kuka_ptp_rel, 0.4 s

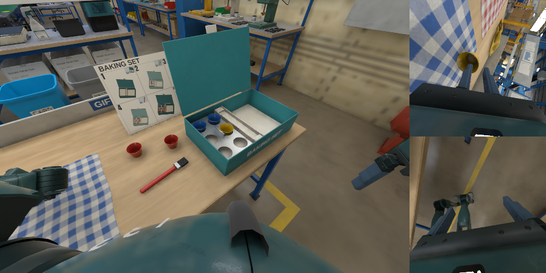R joints 63 81 -46 130 -83 105 -131, 321 -330 204, 1 0 -100, 0 -100 0, 110. L joints 65 99 -113 123 -163 101 55, 193 620 64, -10 91 -39, -6 39 92, 25. Torso joints 370. Base. Head 12 46. Camera 108 16 499, 68 14 -72, 20 -98 0

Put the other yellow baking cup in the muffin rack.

L: PTP_REL {A1 -0.67, A2 0.22, A3 0.02, A4 -3.39, A5 -0.17, A6 -3.39, A7 -0.38}
L: GRIP(19.0)
